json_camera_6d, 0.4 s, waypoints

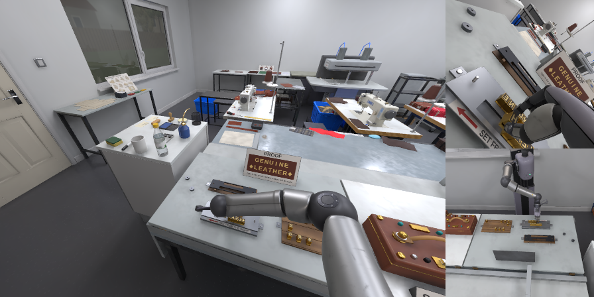R 11 275 682, 0 83 56, 30 -54 79, 5, tips 13 26 105, 14 49 106, 6 38 53, -8 35 47. Base. Camera 672, 0 -82 -57
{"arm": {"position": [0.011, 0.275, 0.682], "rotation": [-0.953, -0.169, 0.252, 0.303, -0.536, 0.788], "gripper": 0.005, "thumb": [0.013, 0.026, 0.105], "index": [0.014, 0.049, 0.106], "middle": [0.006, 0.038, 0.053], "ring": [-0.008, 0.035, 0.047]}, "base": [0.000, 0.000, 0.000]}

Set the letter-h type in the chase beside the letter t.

{"arm": {"position": [0.010, 0.283, 0.687], "rotation": [-0.954, -0.171, 0.246, 0.300, -0.540, 0.787], "gripper": 0.000, "thumb": [0.015, 0.036, 0.101], "index": [0.015, 0.040, 0.103], "middle": [0.006, 0.038, 0.053], "ring": [-0.008, 0.036, 0.047]}, "base": [0.000, 0.000, 0.000]}
